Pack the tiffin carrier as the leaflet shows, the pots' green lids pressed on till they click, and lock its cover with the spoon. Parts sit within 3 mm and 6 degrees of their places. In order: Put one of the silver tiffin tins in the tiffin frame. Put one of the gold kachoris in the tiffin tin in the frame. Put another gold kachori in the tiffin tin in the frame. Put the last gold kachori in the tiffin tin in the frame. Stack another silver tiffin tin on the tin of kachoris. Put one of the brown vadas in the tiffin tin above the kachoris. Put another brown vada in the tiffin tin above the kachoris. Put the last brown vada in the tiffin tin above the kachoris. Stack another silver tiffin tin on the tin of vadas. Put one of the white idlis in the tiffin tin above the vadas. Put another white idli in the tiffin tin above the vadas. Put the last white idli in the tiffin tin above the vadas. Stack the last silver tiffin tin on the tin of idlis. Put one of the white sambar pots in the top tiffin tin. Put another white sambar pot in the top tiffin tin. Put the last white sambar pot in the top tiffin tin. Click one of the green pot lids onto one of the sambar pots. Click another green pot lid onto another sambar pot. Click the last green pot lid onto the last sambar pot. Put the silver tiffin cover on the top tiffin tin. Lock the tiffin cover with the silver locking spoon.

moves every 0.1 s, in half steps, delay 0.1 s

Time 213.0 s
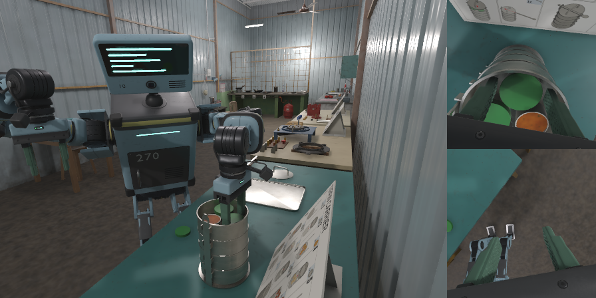C516 R388557393502600497411500455057e321527428 L504592389500600499445500417062e523541464

hold
L499484502
L499462502
L494446508502498501500
L483444520502496501500
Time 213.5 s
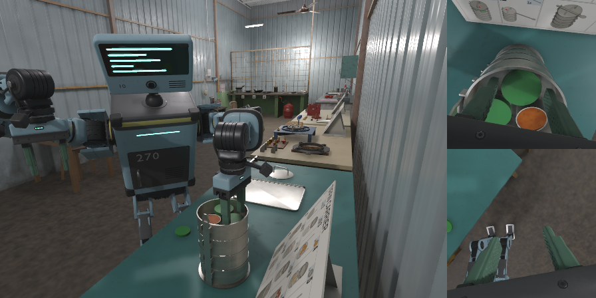C516 R388557393502600497411500455057e321527428 L504588389500600499445500417062e522539464

L464454538500490500500
L447472558500484500500
L435492571500482500500
L430506577500480500500
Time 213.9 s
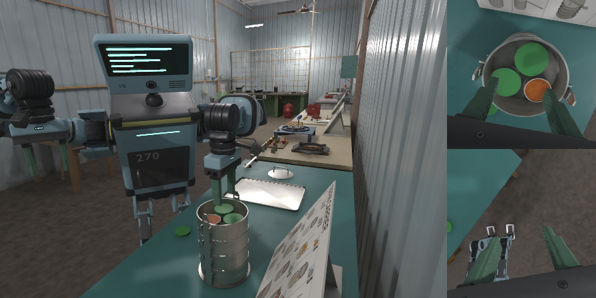C516 R388557393502600497411500455057e321527428 L497578397500600500451500413062e526533468

L427512578502480501500
L427514578502480501500e514486515
L428518576502478501500
L428520576502478501500
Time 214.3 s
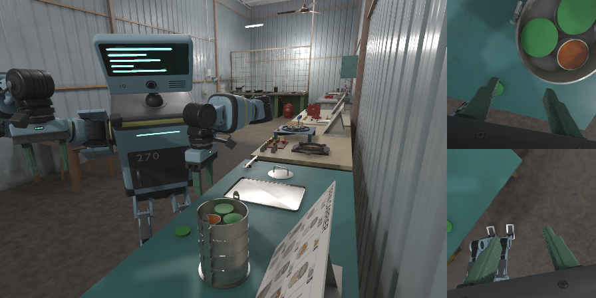C516 R388557393502600497411501455057e321527428 L481580414501600500464500407062e532531473

L432532574502480501500
L437548568500480500500
L448570556502480501500
L462586541502480501500e492528484
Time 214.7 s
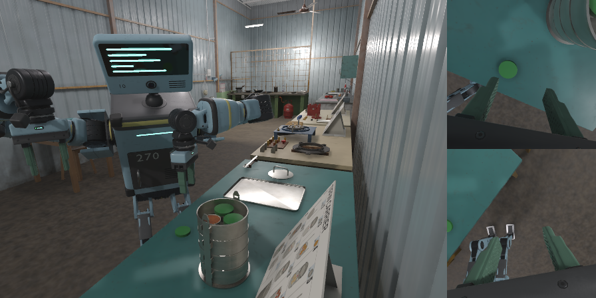C516 R388557393502600497411500455057e321527428 L467587430501600500480500402062e531530473

L475596526500484500500e492536484
L488600513500488500500e496548485
L495604506502490501500e494552485
L500600500499490502500
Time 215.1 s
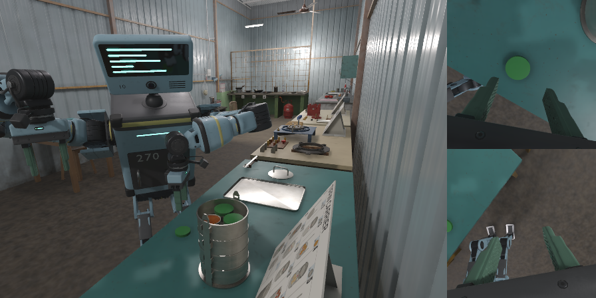C516 R388557393502600497411500455057e321527428 L461608437501600500492500400062e530539469

L500582500499492502500
L500556500500494500500
L500528500
hold
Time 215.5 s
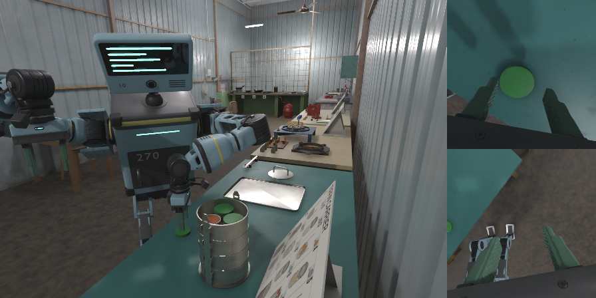C516 R388557393502600497411500455057e321526428 L461626437500600500499500400062e528548467

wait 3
L500500500
hold
L498500499
hold
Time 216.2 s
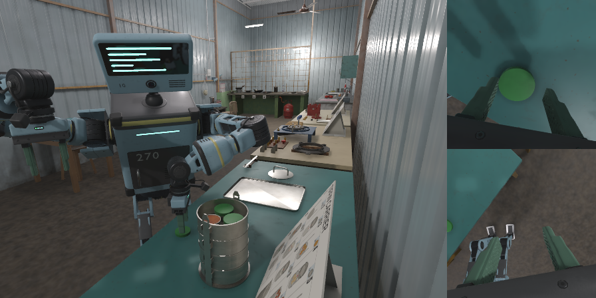C516 R388557393502600497411500455057e321526428 L461627437500600500499500400062e528549467

hold
hold
L495512506500500500506
L492524511
L493530510
